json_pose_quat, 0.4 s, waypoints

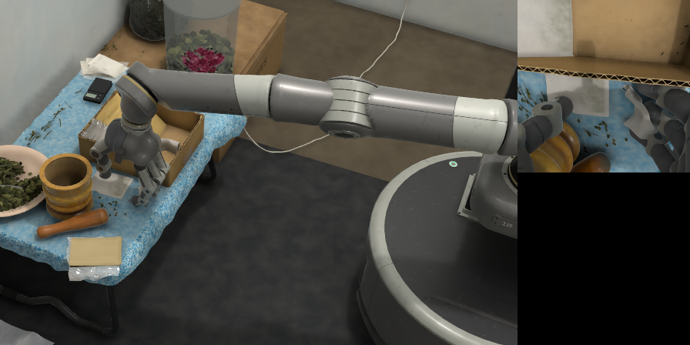R 234 -800 35, -1 -18 -98, -1 98 -18, 79, tips 0 -47 176, 30 45 178, 0 55 178, -30 44 178. Camera 1364 -131 1372, -67 -22 -71, -38 92 7
{"arm": {"position": [0.234, -0.800, 0.035], "rotation": [0.003, 0.004, -0.996, 0.088], "gripper": 0.079, "thumb": [0.000, -0.047, 0.176], "index": [0.030, 0.045, 0.178], "middle": [0.000, 0.055, 0.178], "ring": [-0.030, 0.044, 0.178]}}

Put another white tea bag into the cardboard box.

{"arm": {"position": [0.235, -0.805, 0.047], "rotation": [0.002, 0.002, -0.995, 0.095], "gripper": 0.064, "thumb": [0.000, -0.048, 0.175], "middle": [0.000, 0.014, 0.171], "ring": [-0.030, 0.043, 0.178]}}
